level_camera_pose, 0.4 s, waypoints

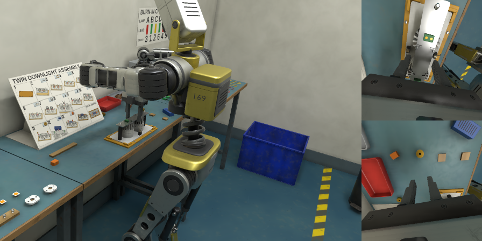R -143 592 1733, -1 100 0, 96 1 -27, 28. L -141 625 1468, 0 100 0, 90 1 -44, 51. Base. Camera 713, 5 38 92, 99 -13 0
R464648683499600500596501473028 L465656617500600500590501456051 B500500500

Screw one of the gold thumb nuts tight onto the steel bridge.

R461648682500600502599501486037 L465651617500600500590500457048
